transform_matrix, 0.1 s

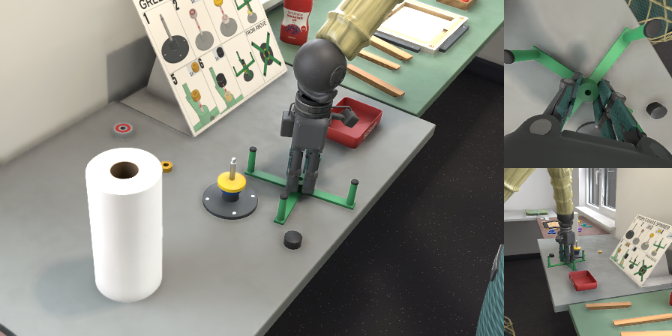R 554 -116 31, 0 0 -100, -35 94 0, 31. Camera 299 802 779, 28 -74 -62, -90 -42 9
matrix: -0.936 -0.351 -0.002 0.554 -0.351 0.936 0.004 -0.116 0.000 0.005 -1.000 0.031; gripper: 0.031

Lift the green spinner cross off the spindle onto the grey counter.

matrix: -0.936 -0.351 -0.002 0.555 -0.351 0.936 0.005 -0.116 0.000 0.005 -1.000 0.031; gripper: 0.049
